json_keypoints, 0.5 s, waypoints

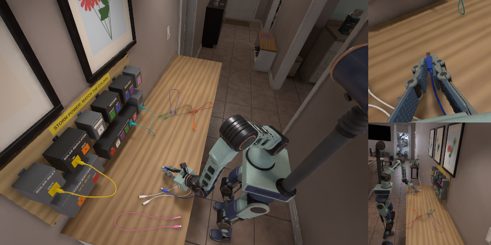R 497 132 78, 76 -40 -52, -40 -91 12, 11. Base. Camera 335 625 992, 13 -69 -71, -97 -25 7
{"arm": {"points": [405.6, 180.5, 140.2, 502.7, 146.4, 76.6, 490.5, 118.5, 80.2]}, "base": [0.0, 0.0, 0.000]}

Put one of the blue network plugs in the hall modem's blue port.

{"arm": {"points": [476.4, 158.4, 231.3, 571.2, 100.6, 184.6, 566.4, 86.0, 197.3]}, "base": [0.2, 0.1, 0.000]}
